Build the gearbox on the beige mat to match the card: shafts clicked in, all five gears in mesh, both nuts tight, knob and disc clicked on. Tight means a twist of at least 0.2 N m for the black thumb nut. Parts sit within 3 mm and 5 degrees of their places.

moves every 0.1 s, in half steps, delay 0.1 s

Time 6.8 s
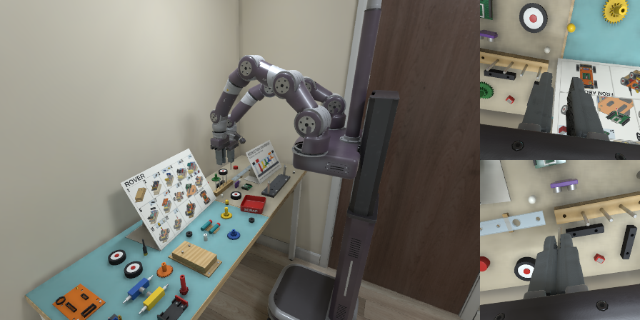C523 R490634569499600500448500415005e541533557 L476622526500600500449500414020e514509498

R596442510499500498500 L490572567
R604452512 L488572568
R606460511 L489568565
R608484510 L491554552
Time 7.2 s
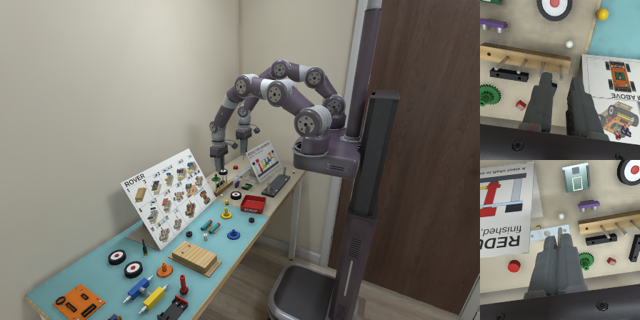C523 R510622572498600500448499415005e552513558 L474638540500600499448499415020e510527508

R608510510 L495540535
R609524509 L496520519
R607526508 L499504506
R611526507
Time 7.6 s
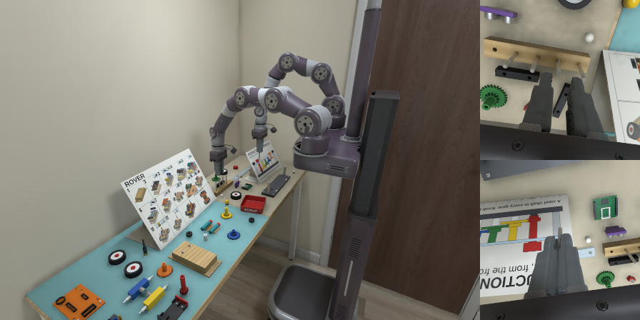C523 R535625575499600500448499415005e564505562 L472645547500600500448500415020e509539513

R609526509 L502498499
R608532510
R599540508
R574548506
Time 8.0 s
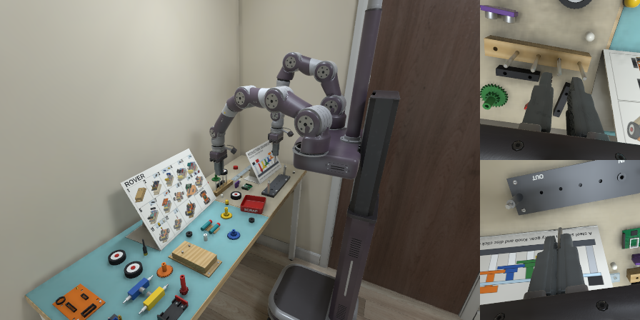C523 R555631577499600500448499415004e569506567 L472645547500600500448500415020e509539513

R550558503
R524566500
R509566499
R503560498
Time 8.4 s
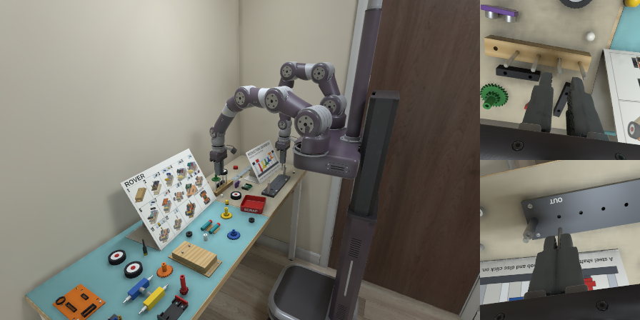C523 R564647578500600500448500415004e567520576 L472645547500600500448500415020e509539513

R503552498
R503528498
R501508497
R501498497
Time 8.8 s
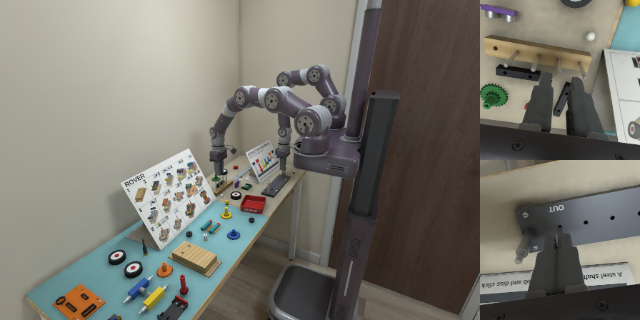C523 R564654578500600500448500415004e564527578 L472645547500600500448500415020e509539513

hold
hold
hold
R499500498
L501496497
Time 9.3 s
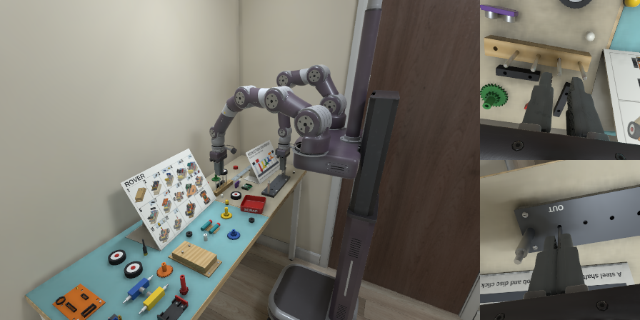C523 R564654578500600500448500415004e564527578 L472645547500600500448500415020e509539513

hold
hold
hold
R502500499500498500500
R502502499
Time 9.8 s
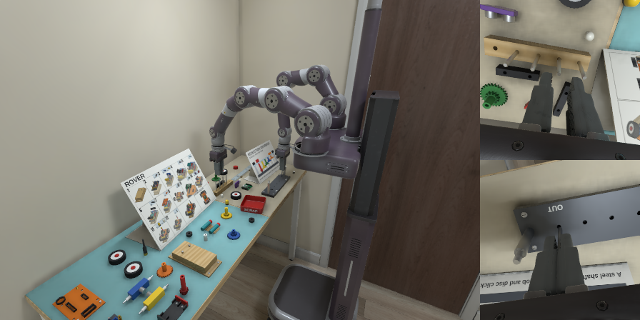C523 R564654578500600500448500415004e564527578 L472645547500600500448500415020e509539513

R501504502
R501506502
R500506500
R502506499
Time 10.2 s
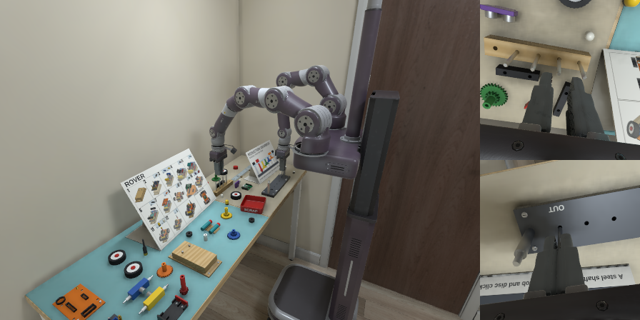C523 R564655578500600500449500414004e564528579 L472645547500600500448500415020e509539513

R502506499
R502506499
R501506497
R501504497
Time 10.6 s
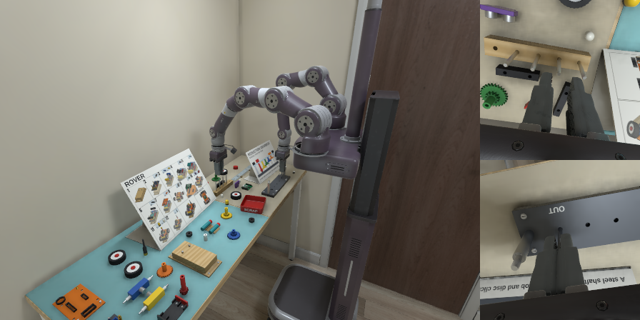C523 R564657578500600500449500414004e564530579 L472645547500600500448500415020e509539513

R502504499
R502506499
R502508499
R501512497
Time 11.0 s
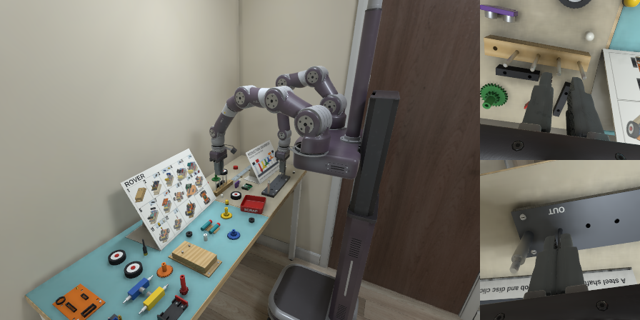C523 R564658578500600500449500414004e563531579 L472645547500600500448500415020e509539513

R501514497
R502514499
R502512499
R502498499
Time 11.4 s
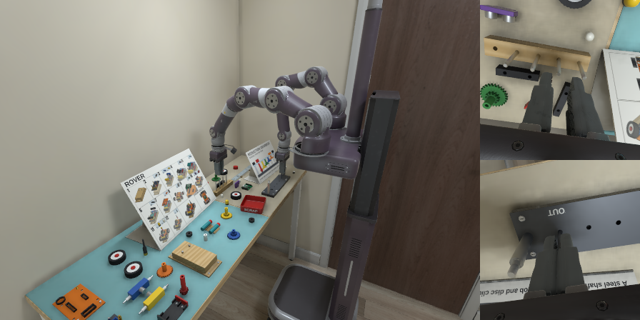C523 R564659578500600500449500414004e563533579 L472645547500600500448500415020e509539513

hold
hold
hold
hold
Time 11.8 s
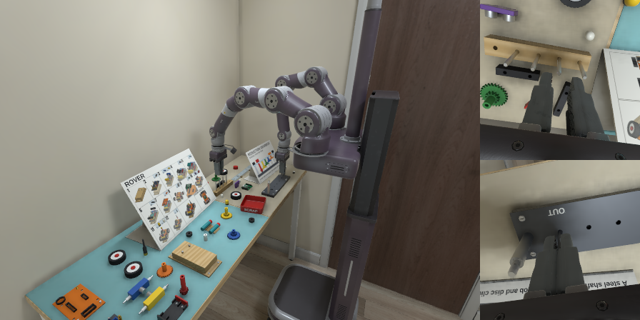C523 R564659578500600500449500414004e563532579 L472645547500600500448500415020e509539513

hold
hold
hold
R501496497
